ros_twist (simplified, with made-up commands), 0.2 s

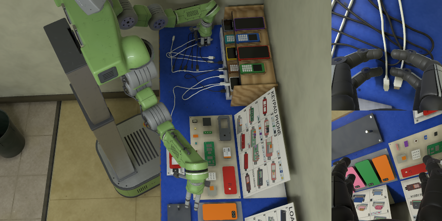R 100 -601 1006, 0 0 -100, 70 71 0, 126, tips 18 -74 147, 18 74 147, -18 74 147, -18 -74 147. L 568 163 808, -20 4 -98, 19 98 0, 13, tips 18 14 131, 18 -15 130, -18 -14 130, -18 14 131. Base. Camera -124 -968 2527, 17 44 -88, 88 -47 -6

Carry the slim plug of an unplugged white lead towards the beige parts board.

right_twist: {linear: {x: 0.000, y: 0.000, z: 0.000}, angular: {x: 0.00, y: 0.00, z: 0.00}}
right_gripper: {position: 0.126}
right_thumb: {thumb_x: 0.000, thumb_y: 0.000, thumb_z: 0.000}
right_index: {index_x: 0.000, index_y: 0.000, index_z: 0.000}
right_middle: {middle_x: 0.000, middle_y: 0.000, middle_z: 0.000}
right_ring: {ring_x: 0.000, ring_y: 0.000, ring_z: 0.000}
left_twist: {linear: {x: 0.015, y: -0.006, z: -0.044}, angular: {x: 0.02, y: 0.03, z: 0.03}}
left_gripper: {position: 0.008}
left_thumb: {thumb_x: 0.000, thumb_y: 0.003, thumb_z: -0.002}
left_index: {index_x: 0.000, index_y: 0.001, index_z: 0.003}
left_middle: {middle_x: 0.000, middle_y: -0.003, middle_z: 0.003}
left_ring: {ring_x: 0.000, ring_y: -0.001, ring_z: 0.003}
cmd_vel: {linear: {x: 0.000, y: 0.000}, angular: {z: 0.00}}
